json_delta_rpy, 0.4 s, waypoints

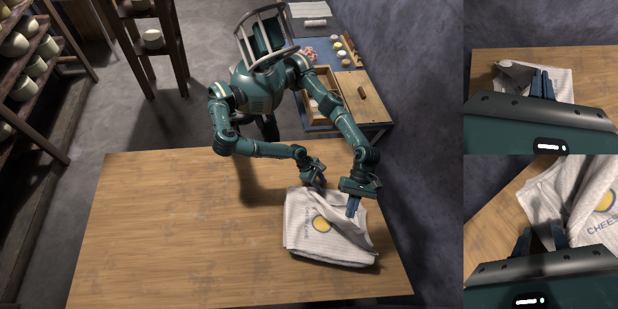R 572 14 103, 61 38 -70, 53 -85 0, 40. L 736 -48 249, 56 -50 -66, -66 -75 0, 2. Base. Camera 786 -506 1060, -48 21 -85, 45 89 -3

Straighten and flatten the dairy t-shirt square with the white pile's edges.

{"right": {"position": {"x": 76.9, "y": 12.8, "z": -29.7}, "rotation": {"roll": -0.2, "pitch": 0.8, "yaw": -3.5}}, "left": {"position": {"x": -0.2, "y": -0.1, "z": 0.5}, "grip": 0.00}, "base": {"forward": -0.1, "left": 0.0, "turn_left": 0.0}}
